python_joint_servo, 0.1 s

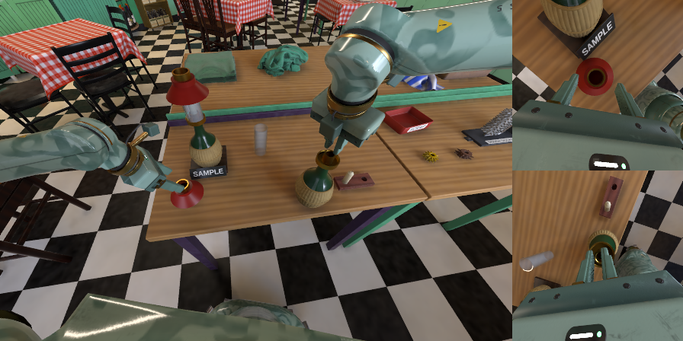R joints 129 27 -110 111 -115 100 -88, 493 -127 218, 21 -17 -96, -69 -73 -2, 14. L joints 77 80 -79 133 91 -70 33, 431 277 97, 31 -27 -91, -67 -75 0, 68. Torso joints 240. Camera 183 10 506, 60 8 -80, 13 -99 0
right.servo_j([2.253, 0.474, -1.917, 1.936, -2.003, 1.748, -1.530])
right.gripper.move(0.014)
left.servo_j([1.350, 1.397, -1.378, 2.321, 1.591, -1.219, 0.569])
left.gripper.move(0.068)
torso.move(0.240)

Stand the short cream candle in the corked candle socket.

right.servo_j([2.261, 0.475, -1.914, 1.933, -1.996, 1.754, -1.539])
right.gripper.move(0.046)
